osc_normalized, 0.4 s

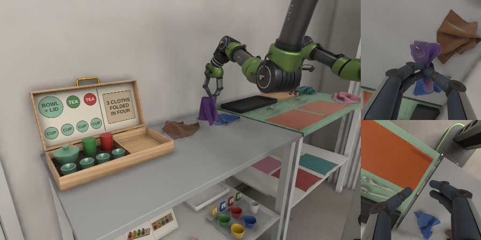R 382 -331 1042, -1 0 -100, -59 81 0, 34, tips 0 -26 146, 12 25 146, -12 25 147. L 558 72 1047, 0 0 -100, 96 27 0, 0, tips 0 14 144, 12 -2 145, -12 0 145. Base. Camera -204 841 1290, 76 -57 -32, -60 -80 -1

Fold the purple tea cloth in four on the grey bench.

[0.000, 0.000, 0.000, 0.000, 0.000, 0.000, 0.46, 0.000, 0.000, 0.000, 0.000, 0.000, 0.000, 0.000, 0.000, 0.000, -0.003, 0.028, -0.214, 0.012, -0.001, -0.257, 1.00, 0.000, 0.000, 0.000, 0.000, 0.000, 0.000, 0.000, 0.000, 0.000, 0.000, 0.000, 0.000]
